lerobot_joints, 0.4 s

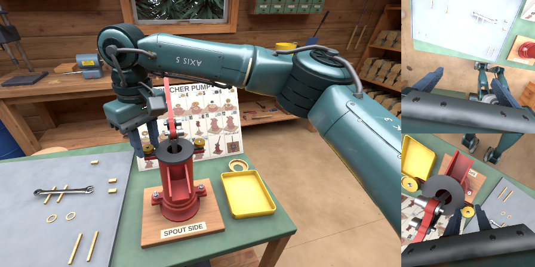R joints 103 5 -86 77 -78 99 -149, 458 37 246, 0 -1 -100, -66 75 -1, 32. L joints 0 127 23 98 130 -103 20, 346 388 397, 0 0 -100, 0 -100 0, 110. Torso joints 410. Base. Head -11 34. Camera 116 -17 506, 81 -16 -57, -20 -98 0
{"right_j1.pos": 103.3, "right_j2.pos": 5.4, "right_j3.pos": -85.8, "right_j4.pos": 76.9, "right_j5.pos": -78.5, "right_j6.pos": 98.7, "right_j7.pos": -148.6, "right_grip.pos": 29, "left_j1.pos": -0.3, "left_j2.pos": 126.5, "left_j3.pos": 22.8, "left_j4.pos": 97.6, "left_j5.pos": 130.3, "left_j6.pos": -103.0, "left_j7.pos": 20.2, "left_grip.pos": 100, "t1.pos": 409.6, "forward.pos": 0.0, "left.pos": 0.0, "turn_left.pos": 0.0, "pan.pos": -11.4, "tilt.pos": 34.5}

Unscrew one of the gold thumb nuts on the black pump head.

{"right_j1.pos": 105.3, "right_j2.pos": 5.4, "right_j3.pos": -88.6, "right_j4.pos": 76.8, "right_j5.pos": -76.2, "right_j6.pos": 96.9, "right_j7.pos": -99.1, "right_grip.pos": 29, "left_j1.pos": -0.3, "left_j2.pos": 126.4, "left_j3.pos": 22.8, "left_j4.pos": 97.7, "left_j5.pos": 130.3, "left_j6.pos": -103.0, "left_j7.pos": 20.2, "left_grip.pos": 100, "t1.pos": 410.1, "forward.pos": -0.1, "left.pos": -0.1, "turn_left.pos": 0.0, "pan.pos": -11.4, "tilt.pos": 34.4}
